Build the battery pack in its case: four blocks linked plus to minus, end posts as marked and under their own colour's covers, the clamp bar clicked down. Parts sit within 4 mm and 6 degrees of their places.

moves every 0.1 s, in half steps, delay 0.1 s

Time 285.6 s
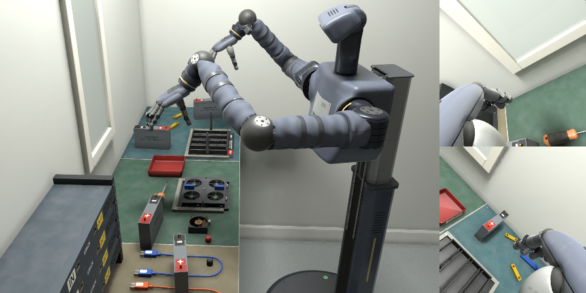C526 R501633708500600500402500483096t515488623i521606624m504606625r487607622l472604602e577639736 L459640580500600500598500517096t515512623i521394624m504394625r487393622l472396602e524621520

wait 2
Li501500500r500511501l500502501
Li502500500m501500500r500542494l502524507
Li502500500m502500500r502564467l506554496
Lr503551448l507561468
Lr502524456l504538454
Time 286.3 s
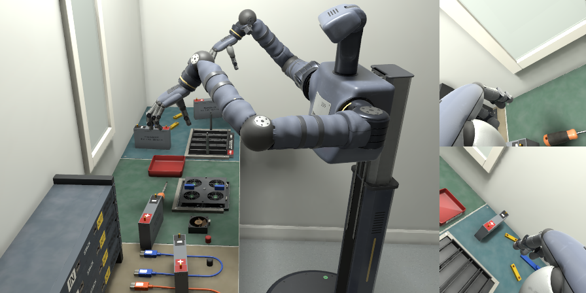C526 R501633708500600500402500483096t515488623i521606624m504606625r487607622l472604602e577639736 L459640580500600500598500517096t515512623i523395624m505394625r488437614l474422609e524621520

Lr501504479l502512463
Ll500500483
Lr500499495l501500494
hold
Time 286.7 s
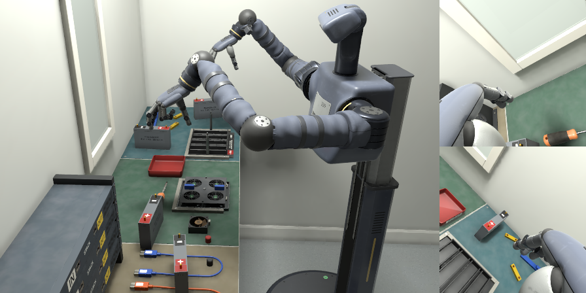C526 R501633708500600500402500483096t515488623i521606624m504606625r487607622l472604602e577639736 L459640580500600500598500517096t515512623i523394624m506394625r490461570l479461561e524621520

Ri501500500r500489501l500498501 Lr500500498
Ri502500500m501500500r500458494l502476507 Lr500500499
Rm502500500r502437467l506446496
Rm502500500r503449447l507439468
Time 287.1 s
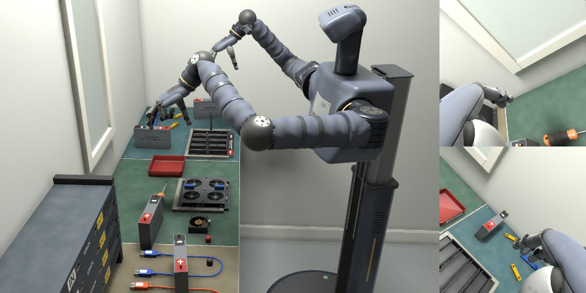C526 R501633708500600500402500483096t515488623i522605624m504606625r487591622l472598605e577639736 L459640580500600500598500517096t515512623i523394624m506394625r490460567l479461559e524621520

Ri501500500r502476456l505461455
Rr501496479l501489465
Rl500501483
Rt500501500i500499500m500499500r500501495
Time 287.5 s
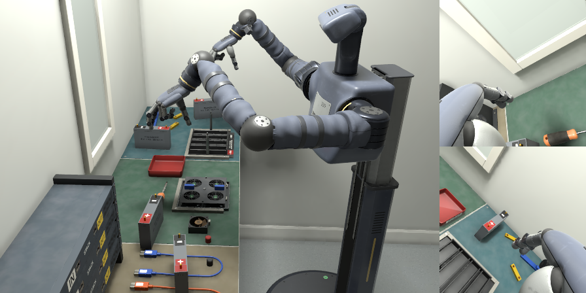C526 R501633708500600500402500483096t515488623i524605624m506606625r490540571l478538566e577639736 L459640580500600500598500517096t515512623i523394624m506394625r490460567l479461559e524621520

R499506488t500509501i500488501m500491500l501500497
R495514469t500511501i500485501m500488500
R491526445t500515501i500487500m500488500r500500499
R488536420t500512500i500490500m500488500
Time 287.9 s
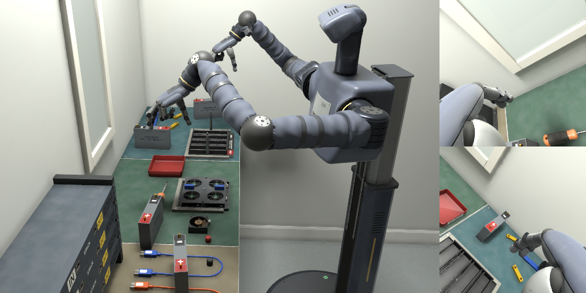C526 R500635705500600500402500483086t515495624i524595626m506599625r490540566l479539560e577639736 L459640580500600500598500517096t515512623i523394624m506394625r490460567l479461559e524621520

R487542406t500506500i500495500m500489500
R486546402t500506500i500496500m500495500
R486546402t500503500i500499500m501500500
R486546402t500512500i500495500m500497500r500500499l500500498
